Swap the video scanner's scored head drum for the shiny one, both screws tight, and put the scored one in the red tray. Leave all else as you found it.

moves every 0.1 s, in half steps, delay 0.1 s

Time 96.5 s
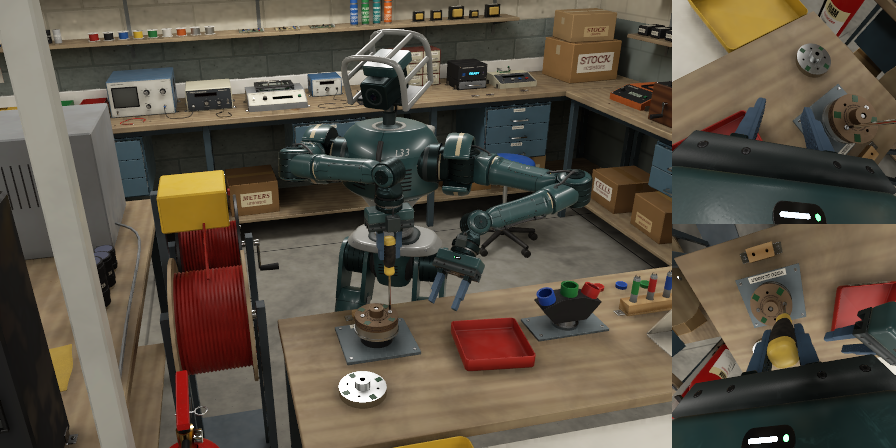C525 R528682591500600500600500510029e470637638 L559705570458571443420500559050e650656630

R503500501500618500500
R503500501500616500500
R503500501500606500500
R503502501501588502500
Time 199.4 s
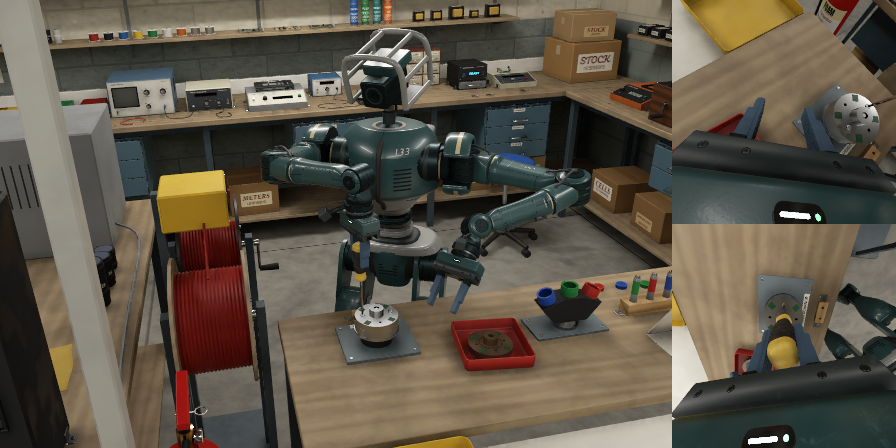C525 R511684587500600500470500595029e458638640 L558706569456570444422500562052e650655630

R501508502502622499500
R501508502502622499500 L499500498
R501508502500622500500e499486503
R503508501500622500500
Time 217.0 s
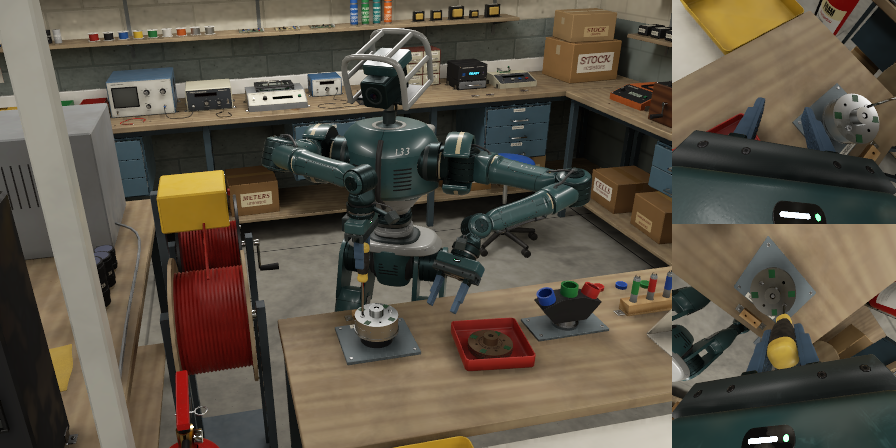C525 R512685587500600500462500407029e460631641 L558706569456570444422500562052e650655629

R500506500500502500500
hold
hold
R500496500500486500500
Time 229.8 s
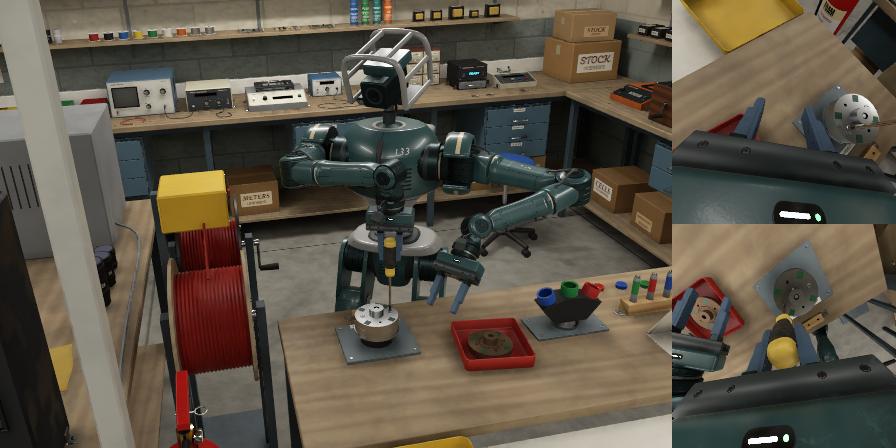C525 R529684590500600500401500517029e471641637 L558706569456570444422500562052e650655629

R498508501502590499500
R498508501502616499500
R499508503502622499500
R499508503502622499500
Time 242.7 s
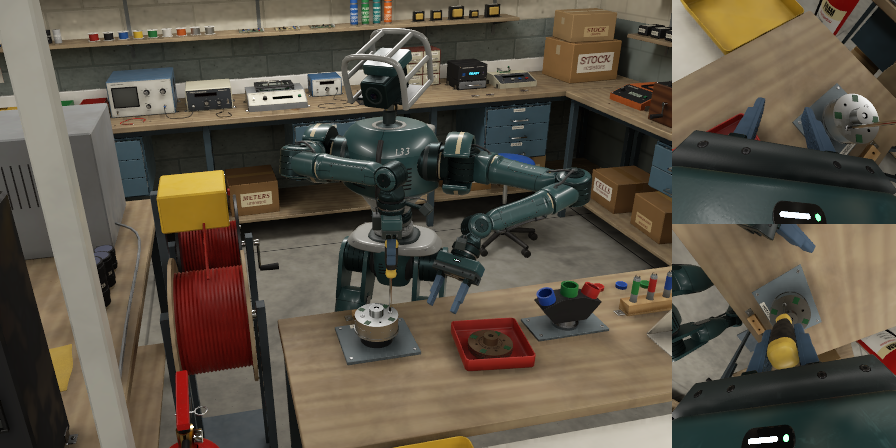C525 R530685591500600500487500401029e471635638 L558706569456570444422500562052e650655629

hold
R500506500500502500500
hold
R500504500500498500500
R500496500500486500500
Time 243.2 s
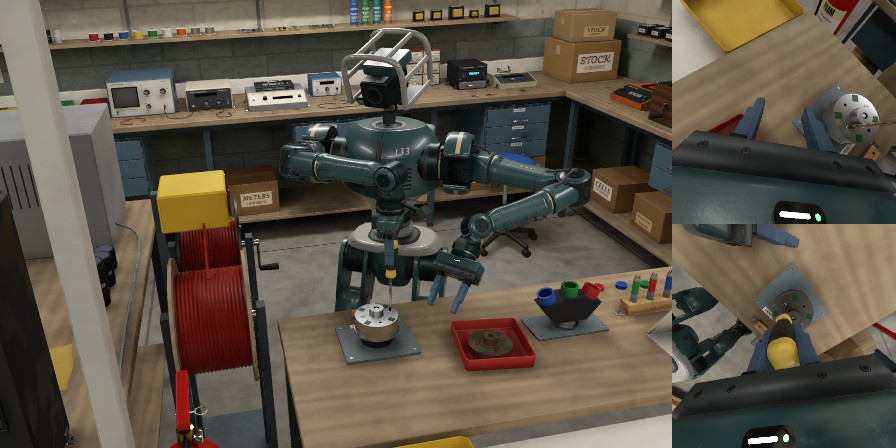C525 R529685591500600500475500403029e471635638 L558706569456570444422500562052e650655629

R500488500500466500500
R500486500500432500500
R499492503500400500500
R499500503500384500500
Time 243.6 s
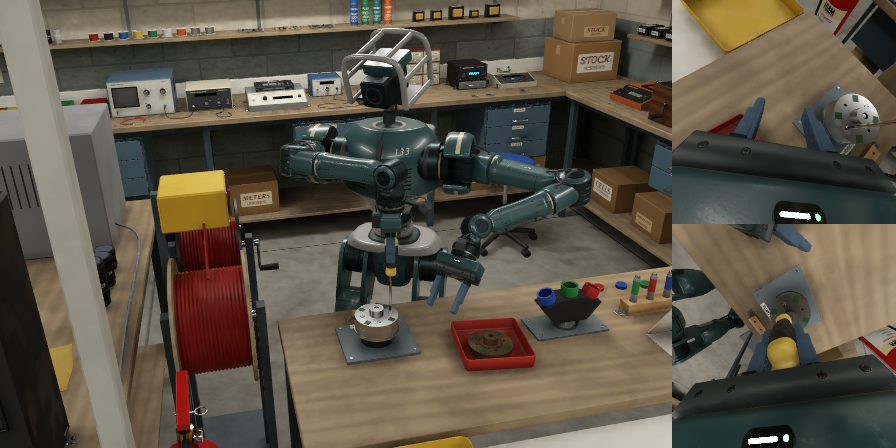C525 R529683591500600500511500401029e471635638 L558706569456570444422500562052e650655629

R498502501500382500500
R501500502500382500500
R501498502500382500500
R501500502500382500500
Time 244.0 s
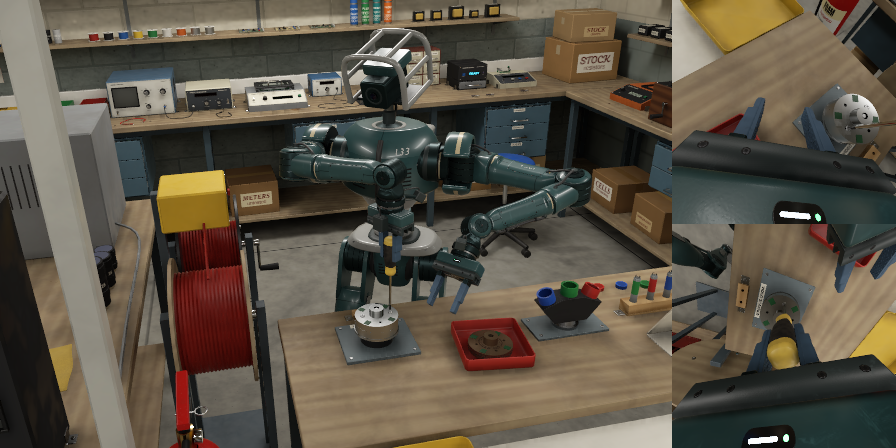C525 R529683591500600500576500435029e471636638 L558706568456570444422500562052e650655629

R498500501500382500500
R498500501500380500500
R497500499499380498500
R497500499499382498500
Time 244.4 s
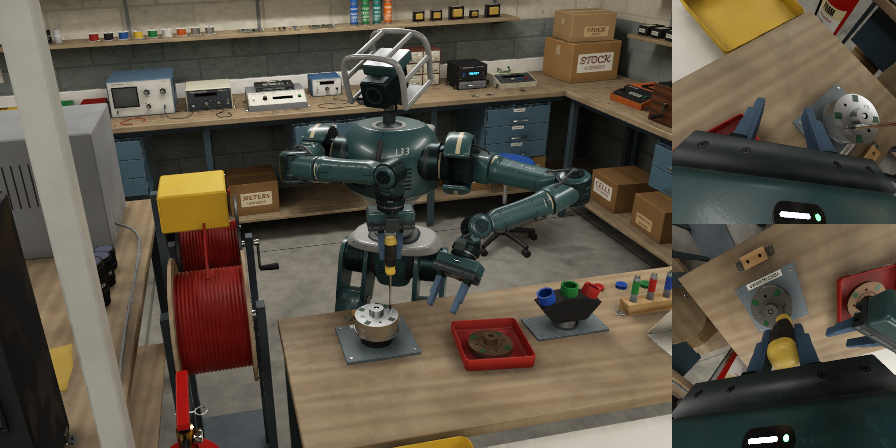C525 R529683591500600500599500516029e471638637 L558706569456570444422500562052e650655629

R497500499500382500500
R500500500500382500500
R500500500500382500500
R499500498500380500500
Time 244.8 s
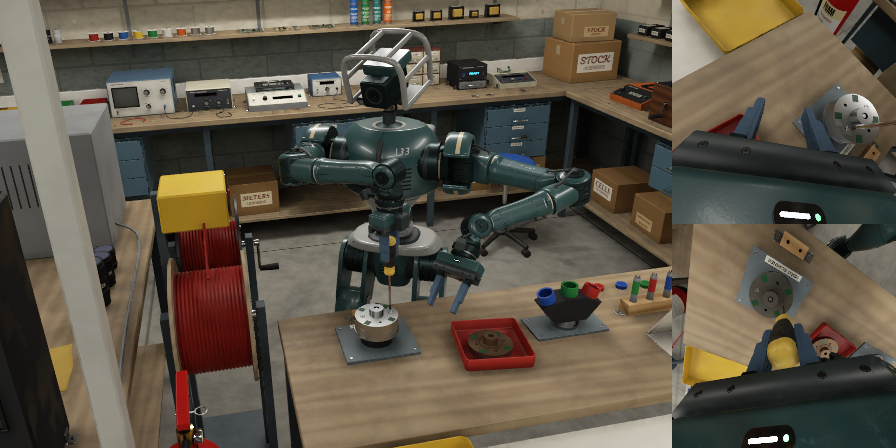C525 R529683591500600500551500586029e471639637 L558706569456570444422500562052e650655629

R499500498499380498500
R499498498499382498500
R499498498500382500500
R502500499500382500500
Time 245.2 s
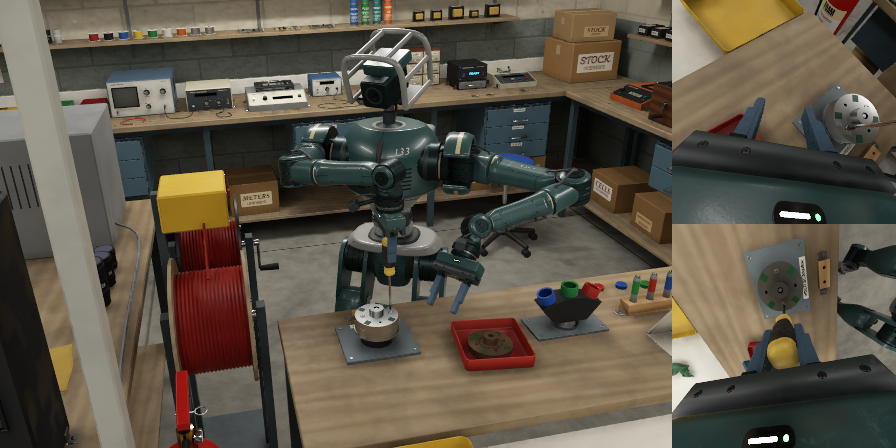C525 R528683591500600500458500591029e471641637 L558706569456570444422500562052e650655629

R502502499500384500500
R500502500500394500500
R500502500500410500500
R502510499500444500500
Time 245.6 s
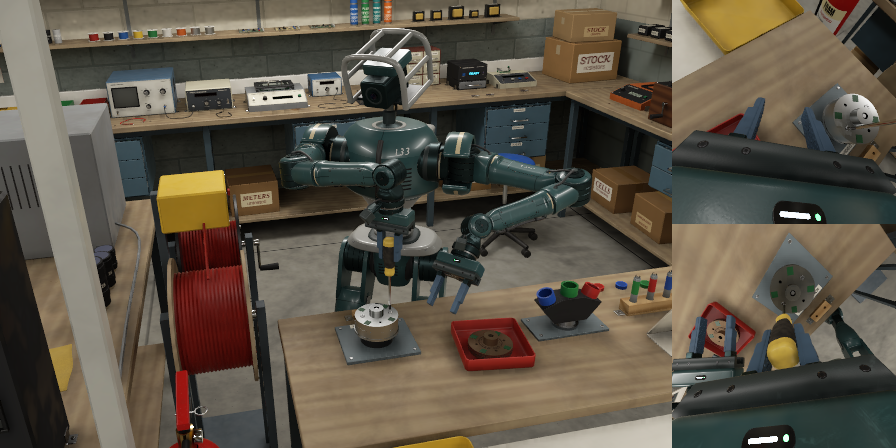C525 R529683591500600500408500540029e471641637 L558706569456570444422500562052e650655629

R500516500500482500500
R500512500500540500500
R498508501500592500500
R498508501502616499500
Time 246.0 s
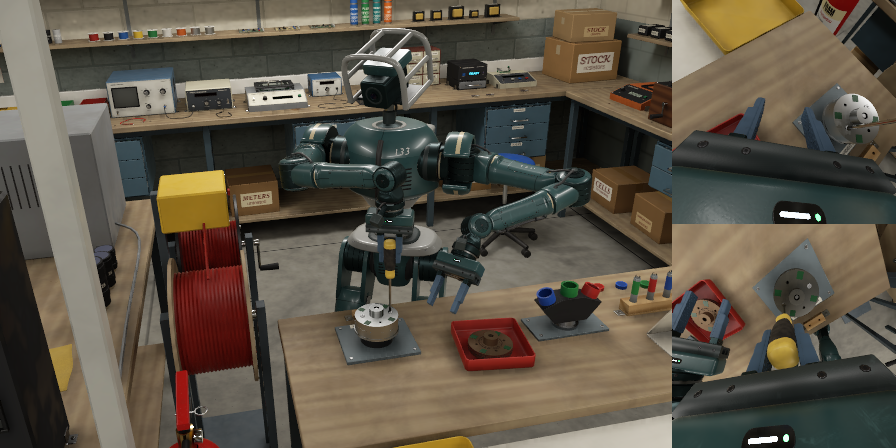C525 R529685590500600500404500527029e471642637 L558706569456570444422500562052e650655629

R498508501502622499500
R499508503502622499500
R499508503501622502500
R501508502503622501500
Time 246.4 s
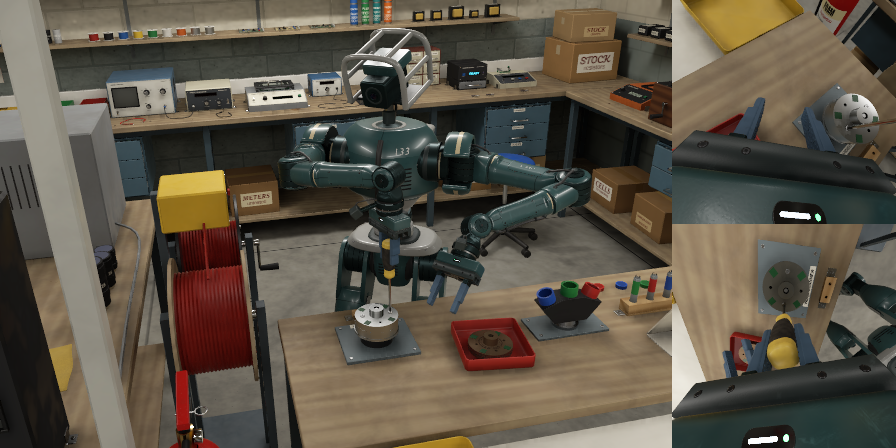C525 R529685591500600500457501590029e470641637 L558706569456570444422500562052e650655629

R501508502503622501500
R501508502502622499500
R501508502500622500500
R501508502502622499500
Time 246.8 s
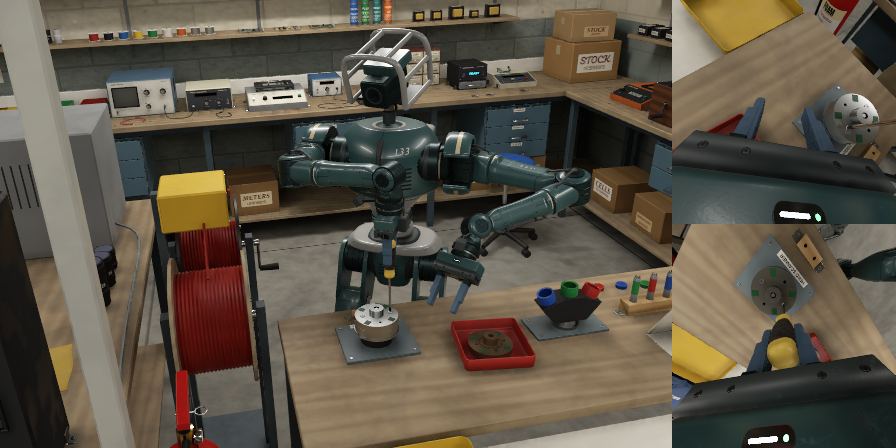C525 R529685591500600500542500591029e470640637 L558706569456570444422500562052e650655629

R503508501503622501500
R503508501503622501500
R503508501502622499500
R503508501502624499500
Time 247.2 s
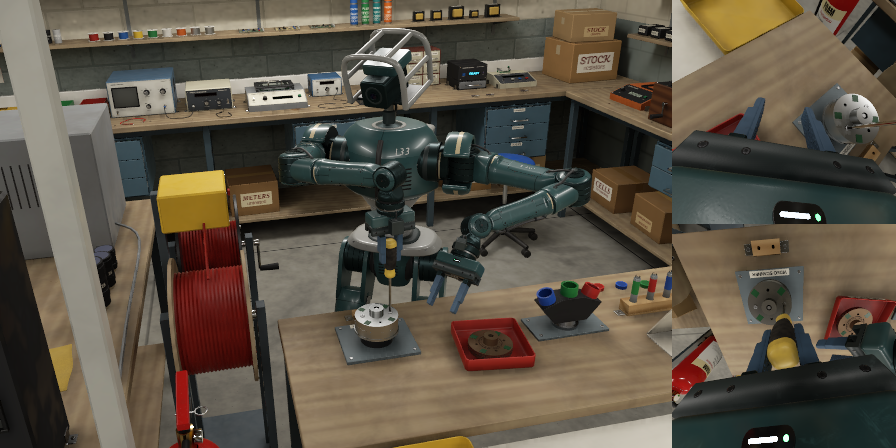C525 R529685591500600500597500525029e470639637 L558706569456570444422500562052e650655629

R502508499502622499500
R502506499502622499500
R502506499502622499500
R502506499500622500500e502502499
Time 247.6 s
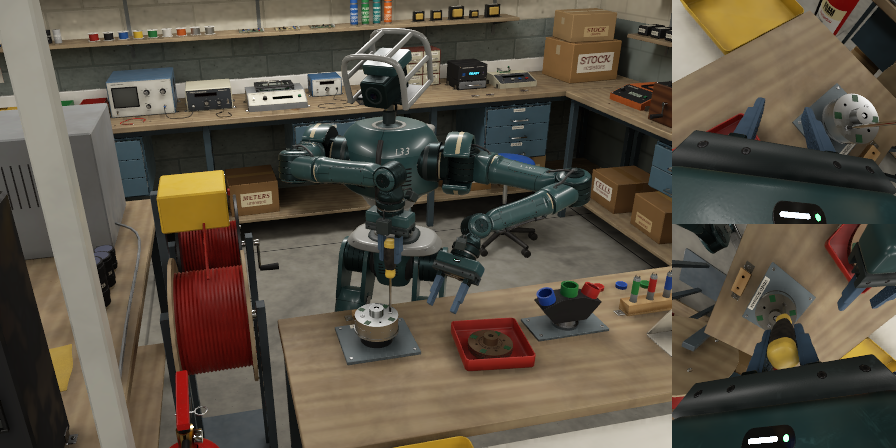C525 R529685591500600500581500442029e470637638 L558706569456570444422500562052e650655629

R502506499500622500500
R501506497502622499500
R501506497502614499500
R500506500500574500500
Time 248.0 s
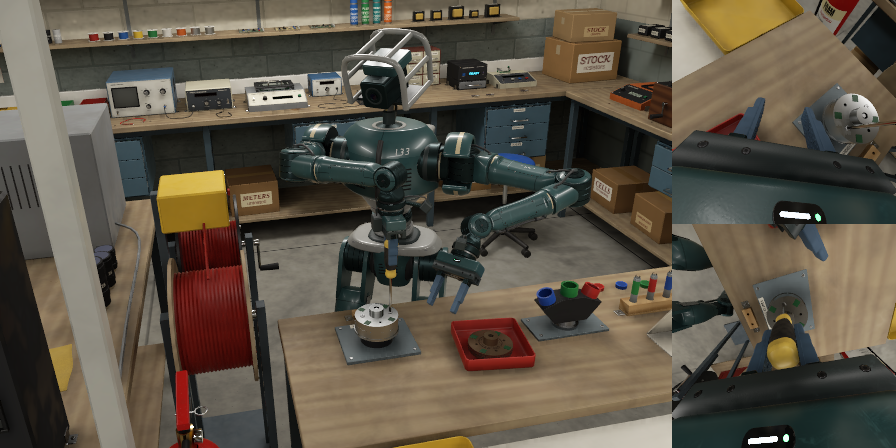C525 R529685591500600500507500400029e471637638 L558706569456570444422500562052e650655630

R500506500500530500500
hold
hold
R500496500500486500500
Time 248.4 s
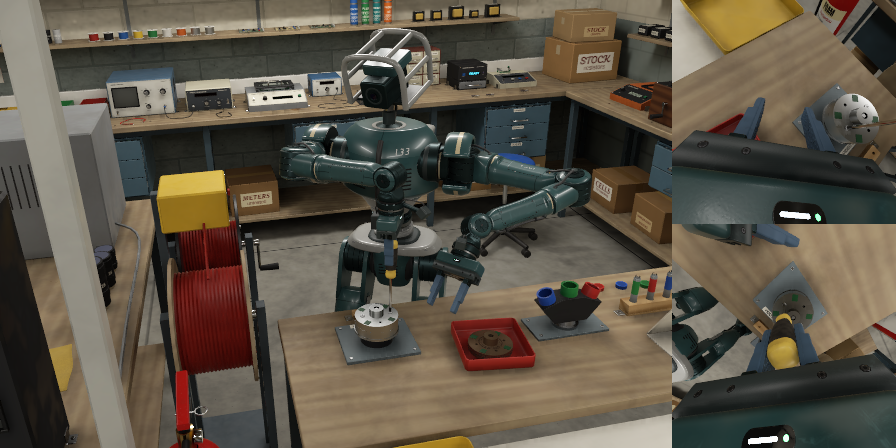C525 R529685591500600500475500403029e471636638 L558706569456570444422500562052e650655630

R500488500500466500500
R500486500500432500500
R501492502500400500500
R501498502500384500500
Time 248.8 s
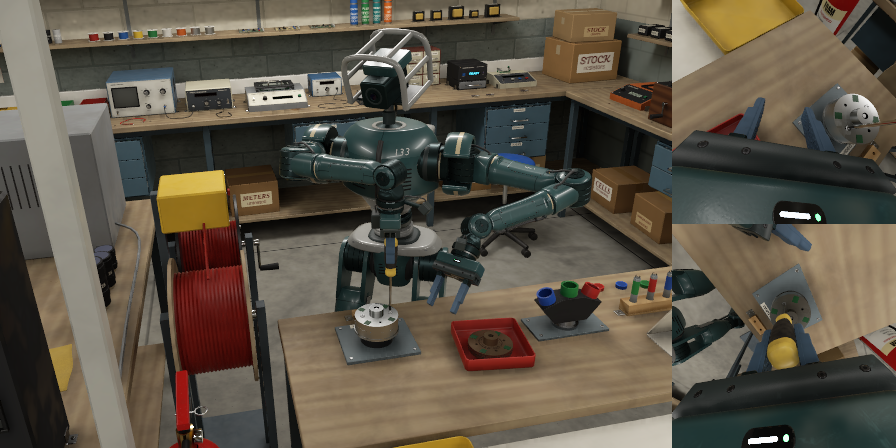C525 R529683591500600500511500401029e471636638 L558706569456570444422500562052e650655630

R501500502500382500500
R500500500500382500500
R498500501500382500500
R498500501500382500500
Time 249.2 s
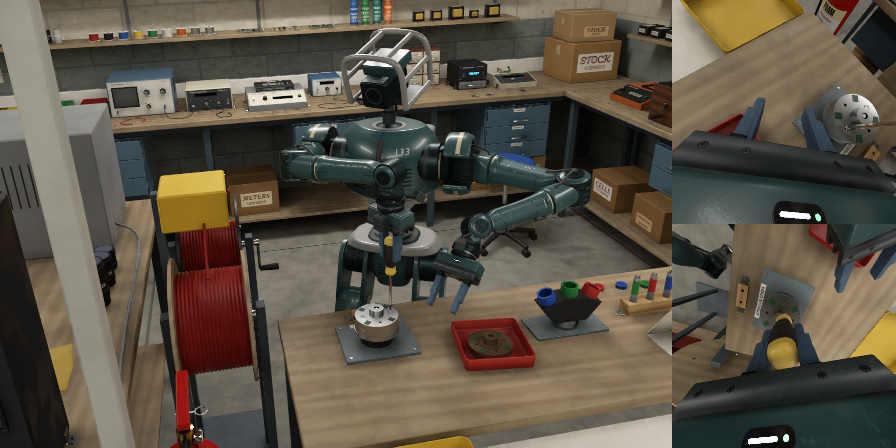C525 R529683591500600500576500435029e471637638 L558706569456570444422500562052e650655630

R498500501500380500500
R500500500499382498500
R500500500499382498500
R498500501500382500500
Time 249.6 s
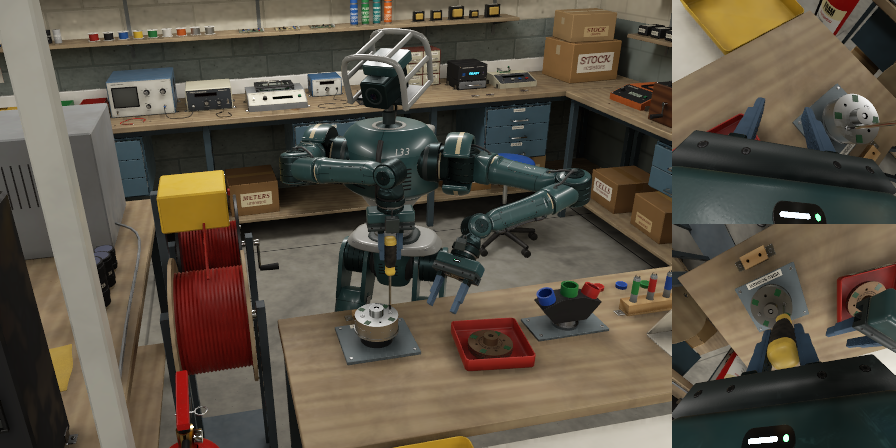C525 R529683591500600500599500516029e471639637 L558706569456570444422500562052e650655630

R498500501498380501500
R500500500500380500500
R499500498500382500500
R499500498500382500500
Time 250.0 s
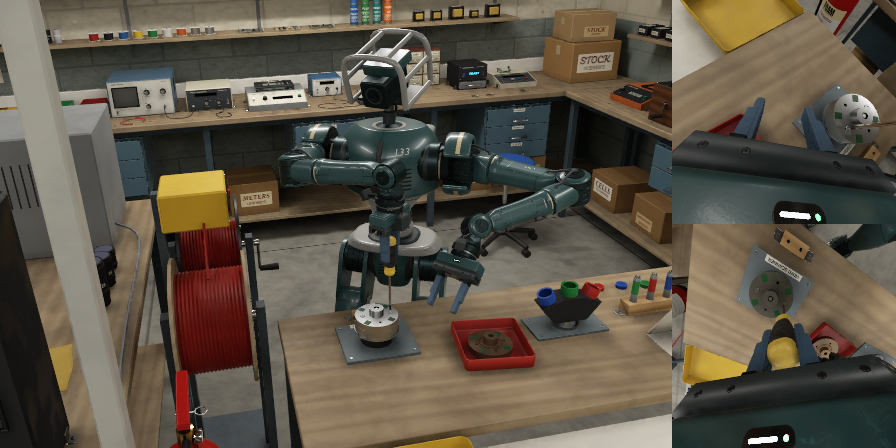C525 R529683591500600500551500586029e471640637 L558706569456570444422500562052e650655630

R500500500499382498500
R500500500500382500500
R499500498500382500500
R500498500500380500500
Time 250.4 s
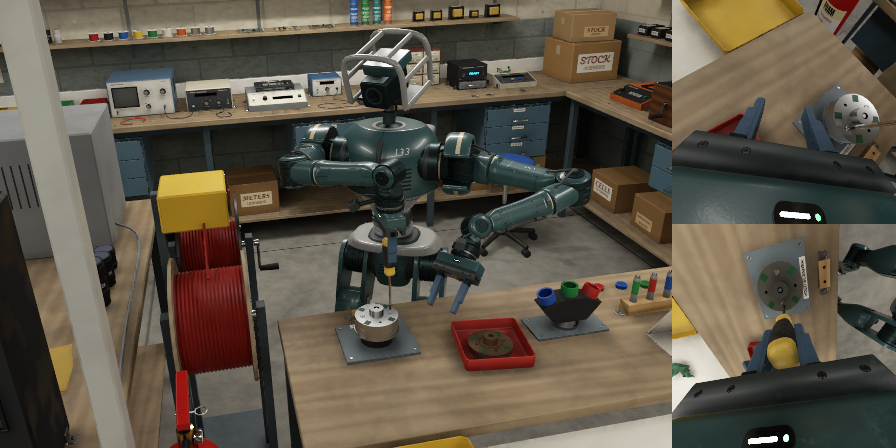C525 R529683591500600500468500595029e471641637 L558706569456570444422500562052e650655630

R500500500500382500500
R500502500500394500500
R502504499500412500500
R502510499500444500500
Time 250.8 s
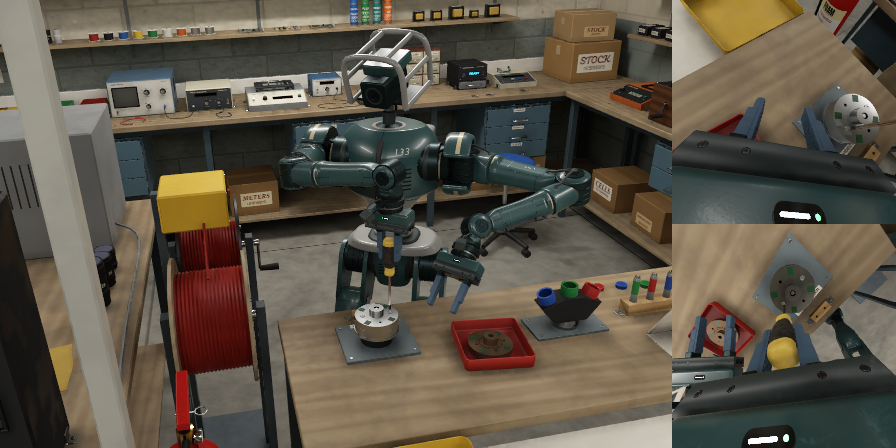C525 R529683591500600500408500539029e471642637 L558706569456570444422500562052e650655630

R500516500500482500500
R497512499500534500500
R498508501502578499500
R498508501503602501500
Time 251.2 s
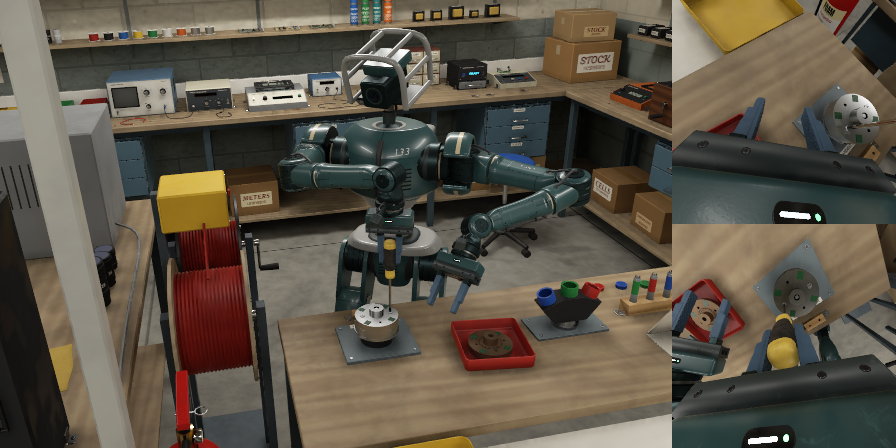C525 R529685591500600499403501526029e471643637 L558706569456570444422500562052e650655629

R501508502503606501500
R501508502503606501500
R499508503503608501500
R499508503502608499500
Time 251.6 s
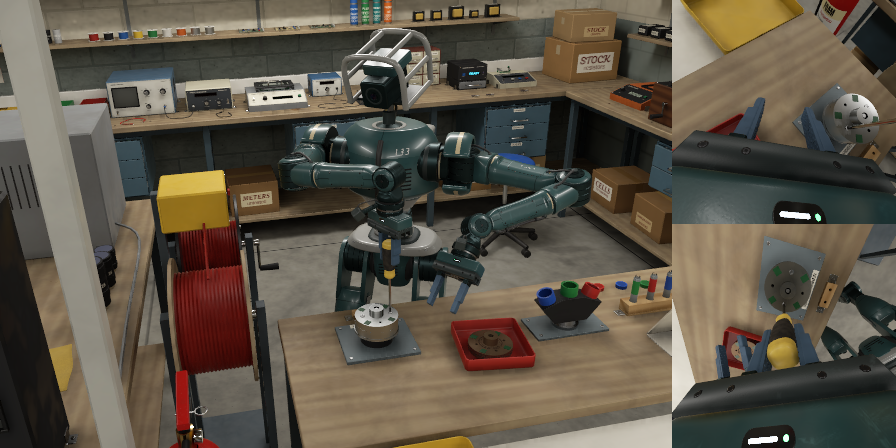C525 R529685591500600500446500584029e471642637 L558706569456570444422500562052e650655629

R499508503502600499500
R501508502503564501500
R501508502503526501500
hold
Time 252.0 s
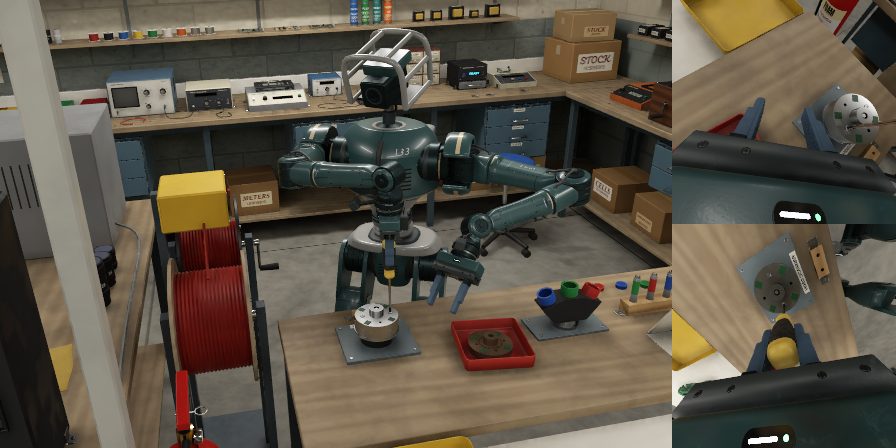C525 R529685591500600499507501600029e470641637 L558706569456570444422500562052e650655629

hold
R500506500502538499500
R500506500502574499500
R500506500502590499500
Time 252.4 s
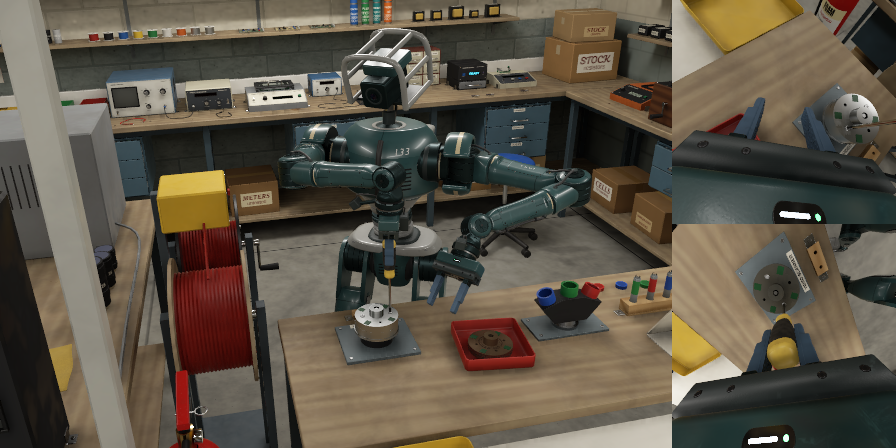C525 R529685591500600499518501598029e470641637 L558706569456570444422500562052e650655629

R500506500502584499500
R500506500502556499500
hold
hold
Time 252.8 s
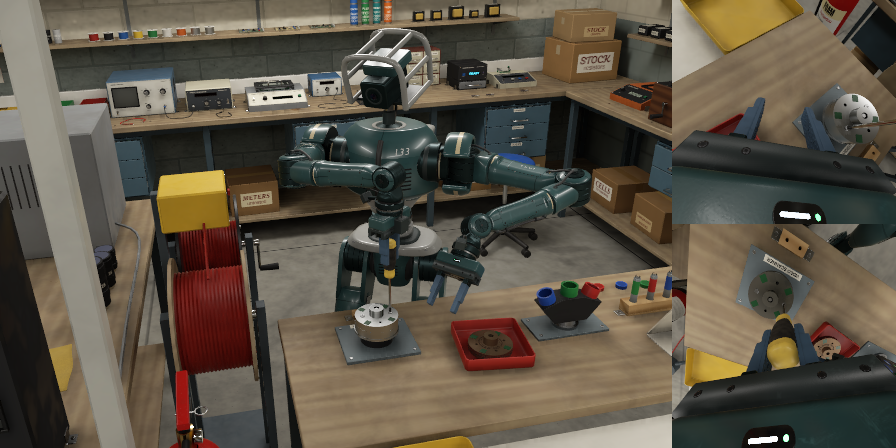C525 R529685591500600500565500576029e470640637 L558706569456570444422500562052e650655630

hold
R500496500500498500500
R500486500500490500500 L500500500502500499504
R500476500500490500500 L497494497508496499500
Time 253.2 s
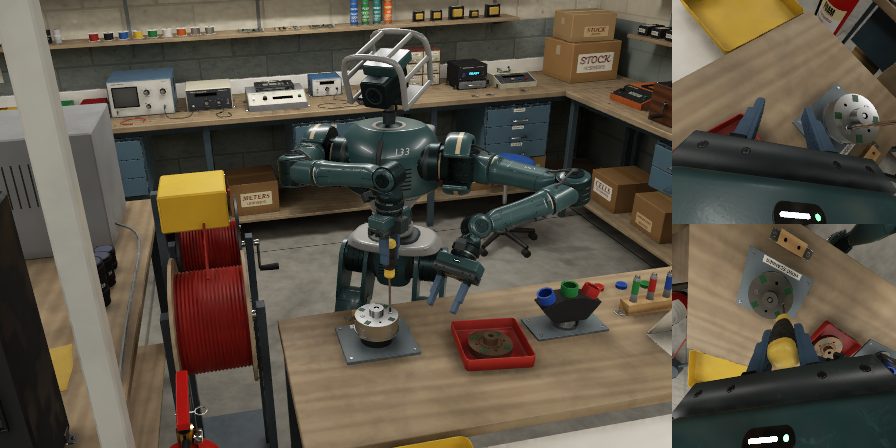C525 R529684591500600500563500577029e470640637 L558706569456571445422500562053e650655630

R503472501500496500500 L492486495517490500500
R500470496496510500500 L485478488530482501500
R498472488491524499500 L481468484543476501500
R494482479483544496500 L474458482556470502500
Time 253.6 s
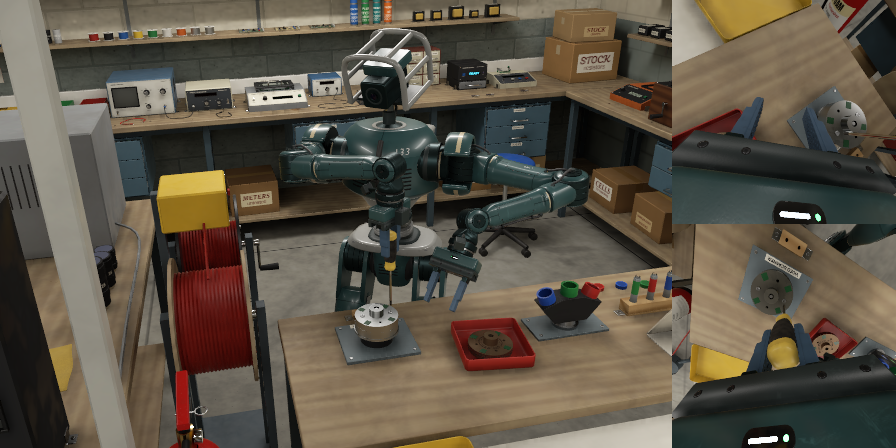C525 R529679590500600498565502576029e471638638 L556702567460579453416489553056e647653626

R491496471475562490500 L468450482563466504500
R490514463468578484500e461512504 L466446483567464503500
R488528457464590477500 L464442484569464502500
R490536455463594469500 L462442484570464504500
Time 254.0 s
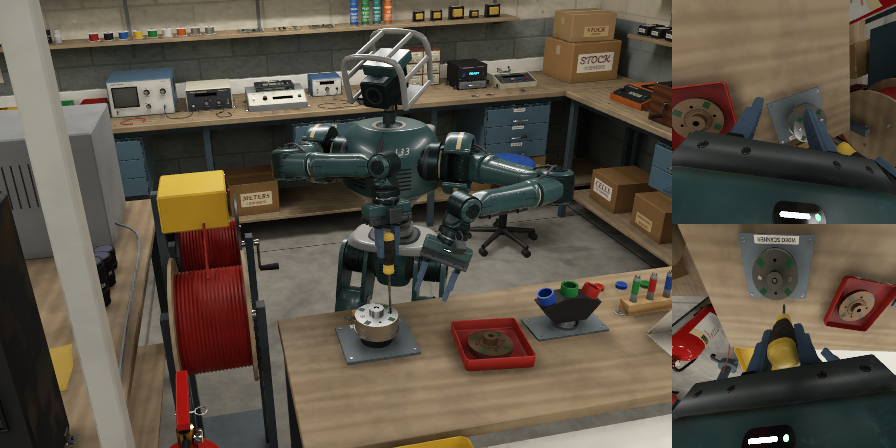C525 R527679584503597477593506536029e466637639 L549691563466593485407469521056e633647614

R488536455463594465500 L462442484568464505500
R488536455464592456500 L462448484561468503500
R488534455464588449500 L460460485552472502500
R489532459465580447500 L458478490539478501500
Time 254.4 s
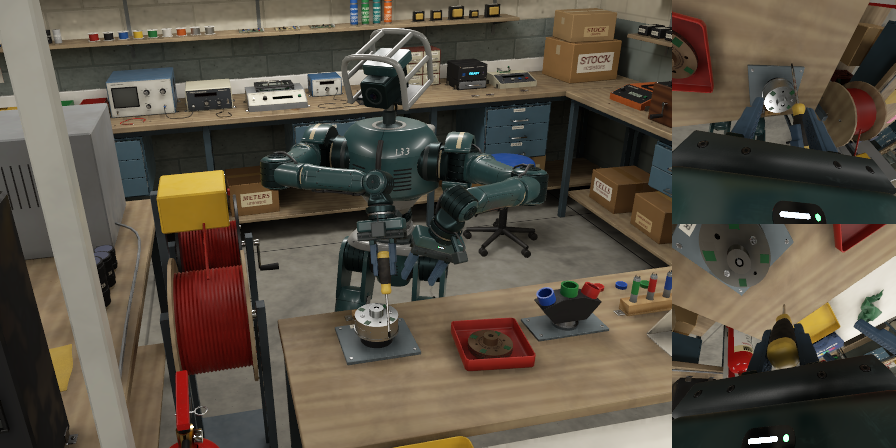C525 R525687574505586449593478472029e458642639 L541680560462590521408466482056e613643604

R490528463468570448500 L456494495526486501500
R493522470474556454500 L461508498511492502500
R493516475479544461500 L466516500
R494510483486528473500 L475516501
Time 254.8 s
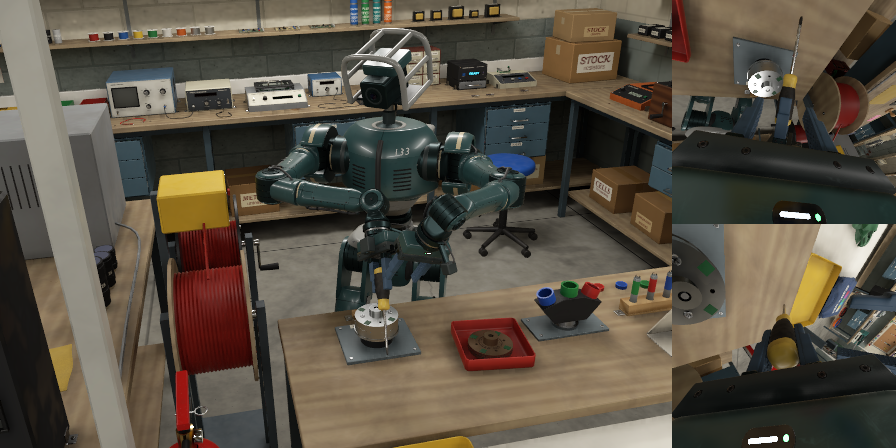C525 R523693566504570429554438443029e454654640 L531679559459585532411469468056e598644601

R497506491492516484500 L483512500500500500500
R499502496495508491500 L491506499
hold
R500500500500500500500
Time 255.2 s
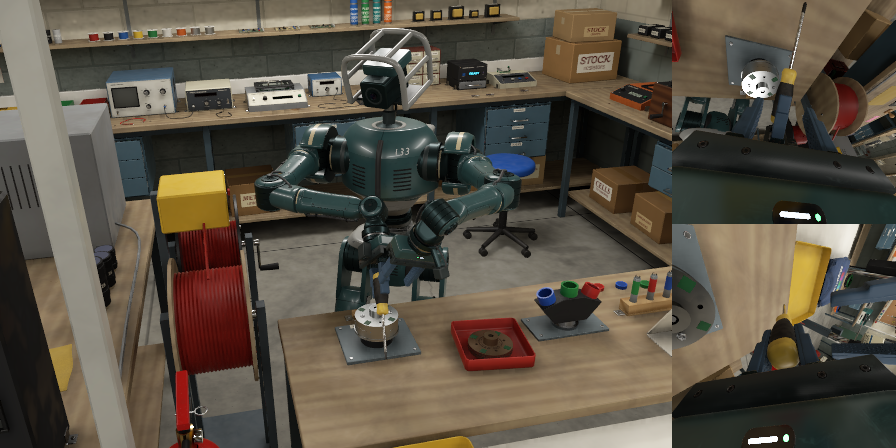C525 R522694565504567425544432442029e453657640 L529681559459585532410469468056e596644601

hold
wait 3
L493514505499500498496
L486528509
L480538514498500501500
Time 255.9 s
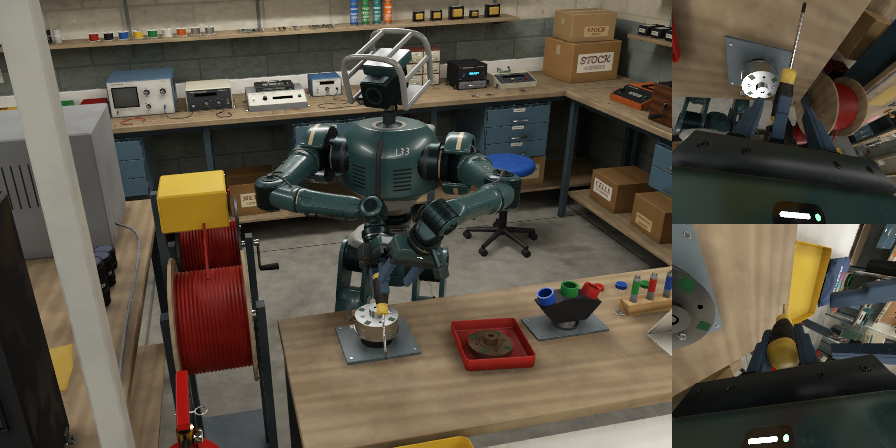C525 R522694565504567426544432441029e453657640 L528682559459586532410469468052e596645601

L480540514
L480542514
L483536513
L487528511
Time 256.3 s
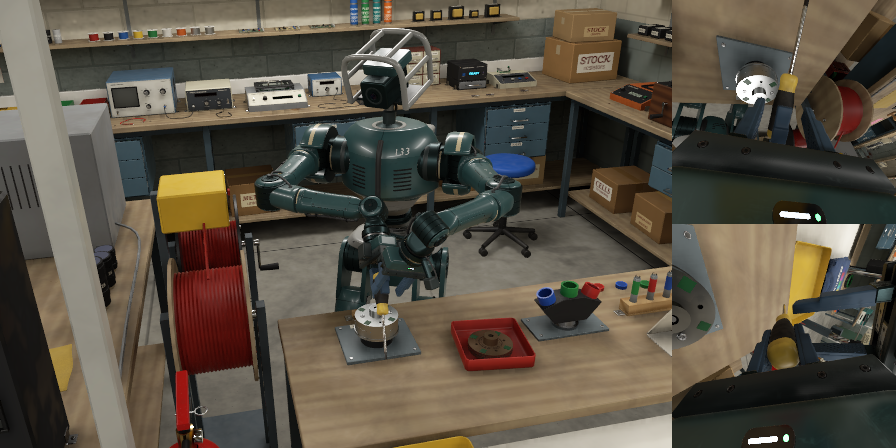C525 R522694565504567426544432441029e453657640 L524690562459586531410469468052e597649600

L492520507
L495510504
hold
hold
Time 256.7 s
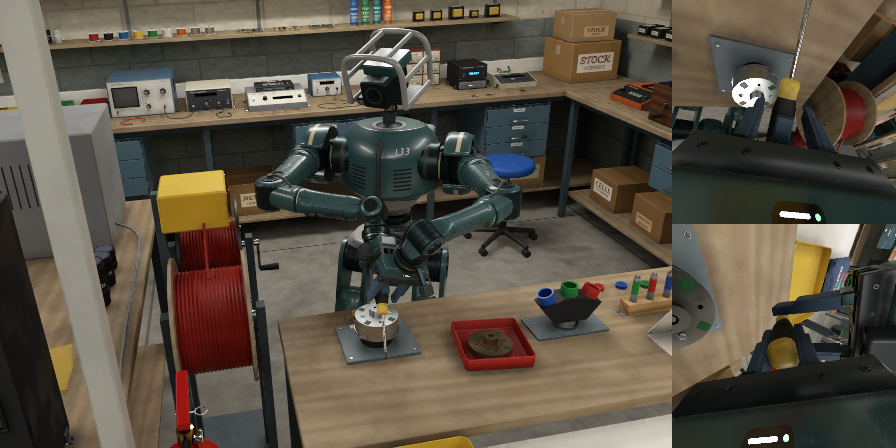C525 R522694565504567426544432441029e453657640 L522695564459586531410469468052e597651600

L500500500500500500460
L500500500500500500460
L500500500500500500460
L500500500500500500461
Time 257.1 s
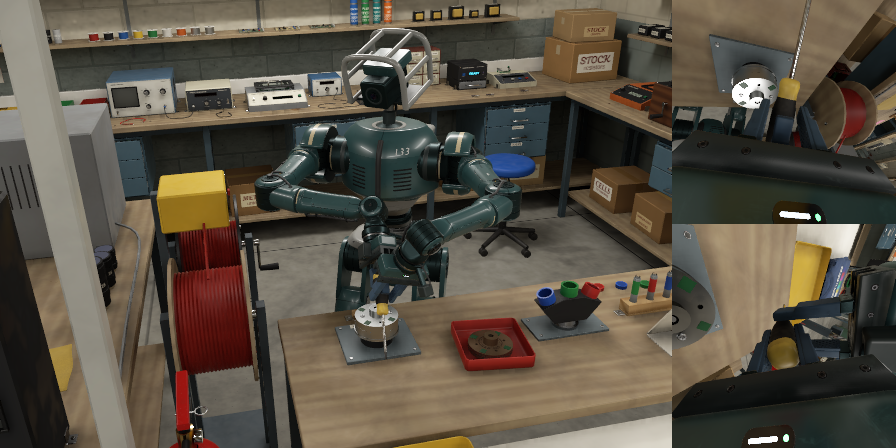C525 R522694565504567426544432441029e453657640 L522695564459586531410469468034e597651600

hold
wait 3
R501500502500500500516
hold
hold
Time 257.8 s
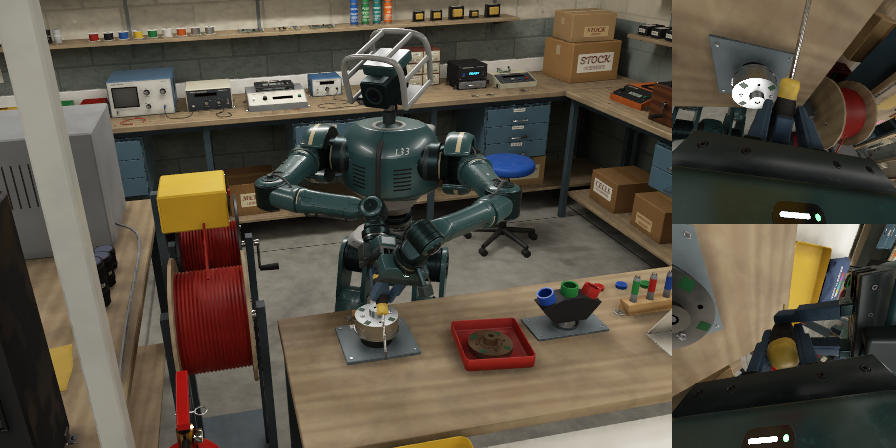C525 R522694565504567426544432441029e453657640 L522695564459586531410469468032e597651600

hold
hold
hold
R500494506
R499482520
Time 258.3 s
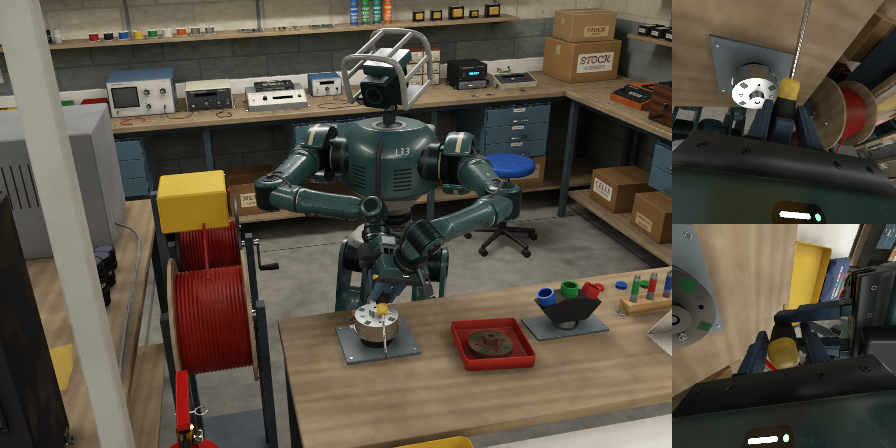C525 R522694565504567426544432441045e453657640 L522695564459586531410469468032e597651600

R498466535
R495452551
R497446561 L506502498498504501500
R498442565 L516506492494512500500
